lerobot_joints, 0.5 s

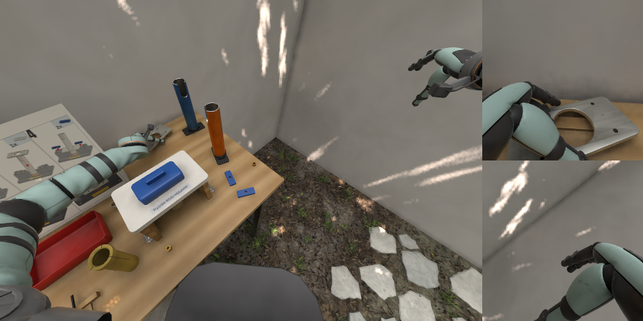R joints 42 65 3 115 70 -97 61, 559 -376 1146, 46 -12 -88, 88 -5 47, 79, tips 13 -7 104, 17 85 106, 3 85 105. L joints 37 60 -40 84 27 -60 153, 632 436 838, 68 -23 -69, -32 -95 0, 60, tips 13 10 103, 13 -89 104, 5 -36 62. Torso joints 235. Base. Head 5 45. Camera 144 7 1352, 61 6 -79, 8 -100 -1
{"right_j1.pos": 41.7, "right_j2.pos": 65.4, "right_j3.pos": 2.8, "right_j4.pos": 115.5, "right_j5.pos": 70.2, "right_j6.pos": -96.6, "right_j7.pos": 61.2, "right_grip.pos": 98, "right_thumb_x.pos": 12.6, "right_thumb_y.pos": -6.7, "right_thumb_z.pos": 104.4, "right_index_x.pos": 17.4, "right_index_y.pos": 85.0, "right_index_z.pos": 105.6, "right_middle_x.pos": 3.4, "right_middle_y.pos": 85.3, "right_middle_z.pos": 105.3, "left_j1.pos": 37.1, "left_j2.pos": 60.1, "left_j3.pos": -40.4, "left_j4.pos": 83.7, "left_j5.pos": 26.6, "left_j6.pos": -60.4, "left_j7.pos": 153.5, "left_grip.pos": 75, "left_thumb_x.pos": 12.8, "left_thumb_y.pos": 10.2, "left_thumb_z.pos": 103.4, "left_index_x.pos": 13.1, "left_index_y.pos": -88.8, "left_index_z.pos": 103.9, "left_middle_x.pos": 5.4, "left_middle_y.pos": -36.4, "left_middle_z.pos": 62.0, "t1.pos": 235.0, "forward.pos": 0.0, "left.pos": 0.0, "turn_left.pos": 0.0, "pan.pos": 4.6, "tilt.pos": 44.7}

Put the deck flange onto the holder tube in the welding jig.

{"right_j1.pos": 41.6, "right_j2.pos": 65.2, "right_j3.pos": 2.6, "right_j4.pos": 115.4, "right_j5.pos": 69.8, "right_j6.pos": -96.4, "right_j7.pos": 61.1, "right_grip.pos": 99, "right_thumb_x.pos": 12.7, "right_thumb_y.pos": -6.7, "right_thumb_z.pos": 104.6, "right_index_x.pos": 17.4, "right_index_y.pos": 84.6, "right_index_z.pos": 105.6, "right_middle_x.pos": 3.4, "right_middle_y.pos": 85.5, "right_middle_z.pos": 105.3, "left_j1.pos": 36.5, "left_j2.pos": 59.0, "left_j3.pos": -39.5, "left_j4.pos": 82.7, "left_j5.pos": 25.5, "left_j6.pos": -59.9, "left_j7.pos": 152.8, "left_grip.pos": 61, "left_thumb_x.pos": 13.0, "left_thumb_y.pos": 1.3, "left_thumb_z.pos": 104.2, "left_index_x.pos": 13.2, "left_index_y.pos": -78.5, "left_index_z.pos": 104.9, "left_middle_x.pos": 5.5, "left_middle_y.pos": -36.4, "left_middle_z.pos": 62.1, "t1.pos": 236.3, "forward.pos": 0.0, "left.pos": -0.1, "turn_left.pos": 0.0, "pan.pos": 4.5, "tilt.pos": 44.8}
